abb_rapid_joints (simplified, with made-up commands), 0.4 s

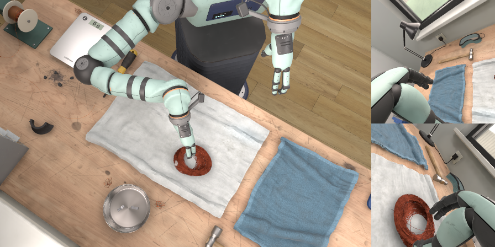R joints 54 75 -33 129 76 -94 92, 522 -250 72, 10 0 -99, 99 0 10, 49, tips 13 9 105, 18 72 106, 3 70 105. L joints 150 40 -81 83 139 -115 114, 466 -43 393, 0 0 -100, -100 0 0, 81, tips 13 10 103, 18 -89 104, 3 -90 105. Torso joints 153. Camera 732 -307 1040, -28 6 -96, 23 97 0
T_ROB_R: MoveAbsJ [54.2,75.5,-33.4,129.1,76.3,-94.0,91.6], v10, fine, tool0;
T_ROB_R: g_MoveTo 49.0;
T_ROB_R: Set_thumb [12.8,9.4,104.6];
T_ROB_R: Set_index [17.6,71.7,105.6];
T_ROB_R: Set_middle [3.5,70.2,105.3];
T_ROB_L: MoveAbsJ [150.2,39.9,-80.5,83.2,138.8,-114.9,114.2], v10, fine, tool0;
T_ROB_L: g_MoveTo 80.6;
T_ROB_L: Set_thumb [12.7,10.3,103.3];
T_ROB_L: Set_index [17.8,-89.0,104.3];
T_ROB_L: Set_middle [3.4,-89.5,105.2];
Set_torso [153.1];

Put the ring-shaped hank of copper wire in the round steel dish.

T_ROB_R: MoveAbsJ [52.0,74.5,-34.0,128.8,72.8,-92.4,91.2], v50, fine, tool0;
T_ROB_R: g_MoveTo 40.5;
T_ROB_R: Set_thumb [12.8,17.1,103.6];
T_ROB_R: Set_index [17.6,66.1,104.6];
T_ROB_R: Set_middle [3.5,66.1,104.3];
